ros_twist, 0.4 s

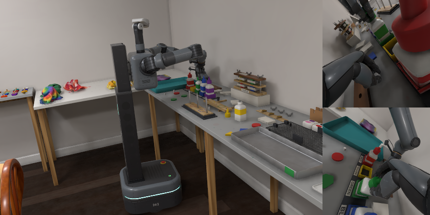R 517 140 135, 1 -1 -100, 16 99 -1, 28, tips 16 25 123, 26 69 124, 6 69 125, -13 42 57. L 600 282 18, 1 0 -100, -14 99 0, 4, tips 17 -36 123, 24 -57 124, 6 -57 124, -14 -42 57. Base. Camera -246 -2224 669, 17 94 -29, 97 -21 -10

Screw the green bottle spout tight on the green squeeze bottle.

right_twist: {linear: {x: -0.005, y: 0.001, z: -0.002}, angular: {x: 0.02, y: -0.01, z: -1.38}}
right_gripper: {position: 0.013}
right_thumb: {thumb_x: 0.000, thumb_y: 0.000, thumb_z: 0.000}
right_index: {index_x: -0.002, index_y: -0.002, index_z: -0.002}
right_middle: {middle_x: 0.000, middle_y: 0.000, middle_z: 0.000}
right_ring: {ring_x: 0.000, ring_y: 0.000, ring_z: 0.000}
left_twist: {linear: {x: 0.000, y: 0.000, z: 0.000}, angular: {x: 0.00, y: 0.00, z: 0.00}}
left_gripper: {position: 0.000}
left_thumb: {thumb_x: 0.000, thumb_y: 0.000, thumb_z: 0.000}
left_index: {index_x: 0.000, index_y: 0.000, index_z: 0.000}
left_middle: {middle_x: 0.000, middle_y: 0.000, middle_z: 0.000}
left_ring: {ring_x: 0.000, ring_y: 0.000, ring_z: 0.000}
cmd_vel: {linear: {x: 0.000, y: 0.000}, angular: {z: 0.000}}
